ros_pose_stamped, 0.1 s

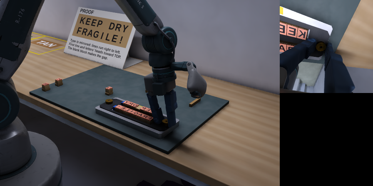R 447 -235 49, 2 -20 -98, 9 -97 20, 28. Base. Camera -260 -699 523, 70 58 -41, 64 -77 1
pose: {position: {x: 0.4468, y: -0.2351, z: 0.0490}, orientation: {x: 0.994, y: 0.046, z: 0.003, w: 0.102}}
gripper: {position: 0.0283}
base: {forward: 0.0000, left: 0.0000, turn_left: 0.000}

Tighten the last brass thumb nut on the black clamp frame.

pose: {position: {x: 0.4474, y: -0.2338, z: 0.0552}, orientation: {x: 0.993, y: 0.058, z: 0.003, w: 0.104}}
gripper: {position: 0.0376}
base: {forward: 0.0000, left: 0.0001, turn_left: 0.000}
